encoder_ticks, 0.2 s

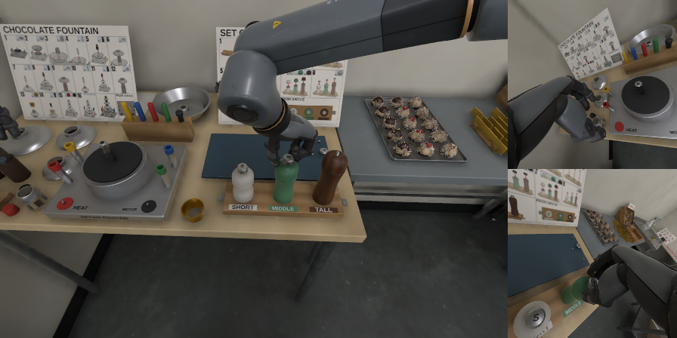R joints 119 46 -106 102 -88 91 -49, 489 -69 1025, -1 1 -100, 52 -85 -1, 32, tips 17 23 124, 26 71 125, 6 71 125, -13 40 66. L joints 55 134 -57 117 -81 53 -142, 444 445 1105, 0 1 -100, -89 -46 0, 56, tips 17 -10 124, 27 -83 125, 6 -83 124, -13 -40 66. Torso joints 642. Base. Head 0 49. Camera 129 0 1394, 66 0 -75, 0 -100 0
3402,2570,837,3213,1051,3078,1492,32,17,23,124,26,71,125,6,71,125,-13,40,66,2679,3574,1404,3382,1123,2650,437,56,17,-10,124,27,-83,125,6,-83,124,-13,-40,66,642,0,0,2048,2048,2602

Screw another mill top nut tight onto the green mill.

3404,2676,849,3335,932,2944,1281,32,17,22,124,26,71,125,6,71,125,-13,40,66,2679,3573,1406,3383,1121,2651,440,56,17,-10,124,27,-82,125,6,-83,124,-13,-40,66,642,0,0,2048,2048,2602
